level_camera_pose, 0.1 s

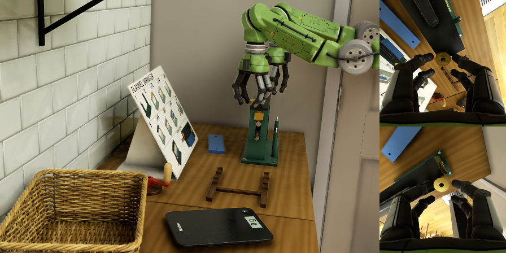R 313 338 1798, 0 100 0, 63 0 78, 35, tips 18 -26 147, 18 25 147, -18 25 147, -18 -25 147. L 208 339 1577, 0 100 0, 74 -1 -68, 35, tips 18 25 146, 18 -26 147, -18 -25 146, -18 25 147. Base. Camera 1442, 1 26 96, 100 -5 0
R578585700500600500563500578035t500500500i500500500m500500500r500500500 L552585644500600500574499432035t500500500i500500500m500500500r500500500 B500500500

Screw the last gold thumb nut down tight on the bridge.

R579585701500600500526500597036t500499500r500501500 L554585643500600499597500475034t500501500r500499500
